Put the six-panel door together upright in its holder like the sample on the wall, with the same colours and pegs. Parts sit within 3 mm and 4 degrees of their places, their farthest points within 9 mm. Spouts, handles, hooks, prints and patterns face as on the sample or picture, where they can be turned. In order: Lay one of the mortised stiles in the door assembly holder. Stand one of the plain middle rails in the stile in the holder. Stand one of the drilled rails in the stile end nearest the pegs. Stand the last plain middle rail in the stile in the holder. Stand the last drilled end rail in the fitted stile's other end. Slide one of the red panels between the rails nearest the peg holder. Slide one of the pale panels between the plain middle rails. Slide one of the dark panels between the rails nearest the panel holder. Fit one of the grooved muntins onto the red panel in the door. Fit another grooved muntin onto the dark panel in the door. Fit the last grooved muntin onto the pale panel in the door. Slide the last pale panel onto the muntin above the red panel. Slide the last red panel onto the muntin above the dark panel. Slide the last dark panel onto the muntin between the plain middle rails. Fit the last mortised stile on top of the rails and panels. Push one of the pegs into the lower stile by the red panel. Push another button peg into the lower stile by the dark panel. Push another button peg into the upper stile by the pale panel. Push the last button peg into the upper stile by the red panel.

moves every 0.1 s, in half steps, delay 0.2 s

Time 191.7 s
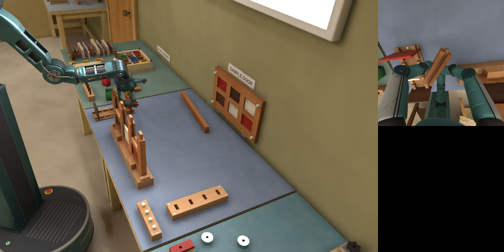C535 R430705595502600505478505403013t500472652i507504648m493504647e363645557

Ri495482492m502483494
Ri495482492m502483494
Ri495482492m502483494
Ri495482492m502483494
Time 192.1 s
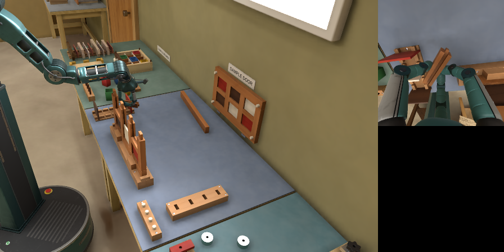C535 R432705595501600505478505403013t500472652i507504648m493504647e363645557

Ri495482492m502483494
Ri495482492m502483494
Ri495482492m502483494
Ri495482492m502483494
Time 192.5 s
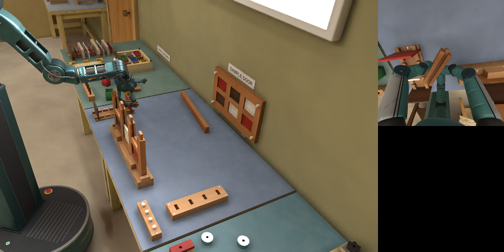C535 R431705595501600505478505403013t500472652i507504648m493504647e363645557

R502494496500502500500i495482492m502483494
R505486489500506500500i495482492m502483494
R513470478499514502500i495482492m502483494
R522454464498522504500i495482492m502483494
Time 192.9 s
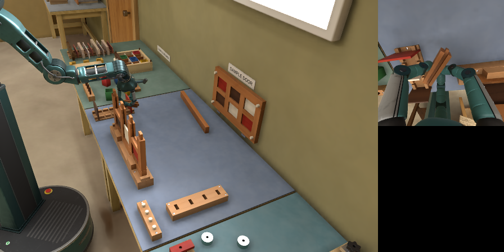C535 R431704594501600505477505403013t500472652i507504648m493504647e363645557

R531436451497528505500i495482492m502483494
R535422439499534506500i495482492m502483494
R534416432499538506500i495482492m502483494
R530416423497538505500i495482492m502483494
